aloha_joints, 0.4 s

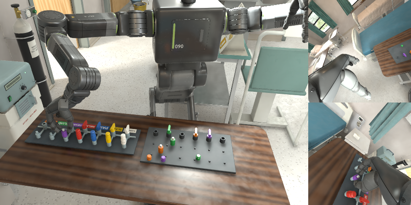R joints 112 67 -120 101 -109 105 -42, 408 -485 936, 0 0 -100, -29 -96 0, 23, tips 15 28 125, 23 66 125, 6 66 125, -10 41 66, -21 40 59. L joints 120 65 -64 121 95 -107 56, 353 268 1226, 0 0 -100, -100 0 0, 96, tips 15 12 123, 21 -106 124, 4 -106 125, -13 -107 122, -28 -104 102. Torso joints 284. Base. Camera 1052 -239 1476, -82 8 -57, 9 100 0
[2.097, 1.127, -1.125, 2.105, 1.662, -1.862, 0.976, 1.00, 0.015, 0.012, 0.123, 0.021, -0.106, 0.124, 0.004, -0.106, 0.125, -0.013, -0.107, 0.122, -0.028, -0.104, 0.102, 1.953, 1.172, -2.096, 1.769, -1.910, 1.825, -0.727, 0.24, 0.015, 0.028, 0.125, 0.023, 0.066, 0.125, 0.006, 0.066, 0.125, -0.010, 0.041, 0.066, -0.021, 0.040, 0.059, 0.284, 0.000, 0.000, 0.000]

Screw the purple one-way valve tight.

[2.098, 1.127, -1.125, 2.105, 1.662, -1.862, 0.976, 1.00, 0.015, 0.012, 0.123, 0.021, -0.106, 0.124, 0.004, -0.106, 0.125, -0.013, -0.107, 0.122, -0.028, -0.104, 0.102, 2.017, 1.515, -2.094, 2.051, -2.256, 1.383, -1.618, 0.24, 0.015, 0.028, 0.125, 0.023, 0.066, 0.125, 0.006, 0.066, 0.125, -0.010, 0.041, 0.066, -0.022, 0.040, 0.058, 0.284, 0.000, 0.000, 0.000]
